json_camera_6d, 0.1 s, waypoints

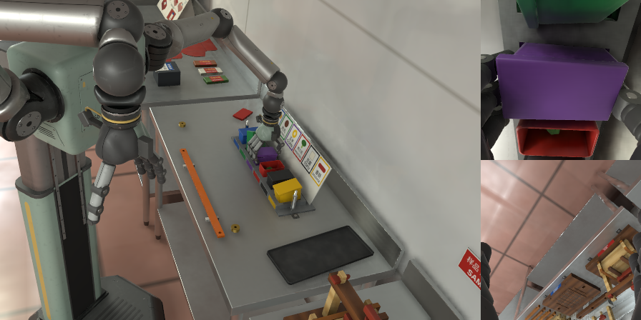R -202 56 836, -11 81 58, 50 -46 73, 126, tips 0 -75 145, 23 74 147, 0 74 147, -23 74 147. L 94 -18 1841, -10 81 58, 93 -13 34, 80, tips 0 52 144, 23 -46 146, 0 -46 146, -23 -40 146. Base. Camera 1101, 11 -81 -58
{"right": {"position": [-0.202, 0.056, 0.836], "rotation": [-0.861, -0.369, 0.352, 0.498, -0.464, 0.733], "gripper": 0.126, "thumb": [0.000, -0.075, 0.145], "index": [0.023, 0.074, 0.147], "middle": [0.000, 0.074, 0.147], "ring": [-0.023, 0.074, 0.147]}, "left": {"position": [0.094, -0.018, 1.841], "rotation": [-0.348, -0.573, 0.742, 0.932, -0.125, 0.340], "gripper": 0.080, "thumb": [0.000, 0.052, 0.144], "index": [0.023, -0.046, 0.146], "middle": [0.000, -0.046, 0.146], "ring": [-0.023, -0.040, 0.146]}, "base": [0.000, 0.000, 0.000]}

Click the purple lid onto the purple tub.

{"right": {"position": [-0.201, 0.055, 0.836], "rotation": [-0.861, -0.368, 0.352, 0.498, -0.463, 0.733], "gripper": 0.126, "thumb": [0.000, -0.075, 0.145], "index": [0.023, 0.074, 0.147], "middle": [0.000, 0.074, 0.147], "ring": [-0.023, 0.074, 0.147]}, "left": {"position": [0.092, -0.017, 1.844], "rotation": [-0.338, -0.578, 0.743, 0.935, -0.113, 0.337], "gripper": 0.082, "thumb": [0.000, 0.052, 0.144], "index": [0.023, -0.047, 0.146], "middle": [0.000, -0.047, 0.146], "ring": [-0.023, -0.041, 0.146]}, "base": [0.000, 0.000, 0.000]}
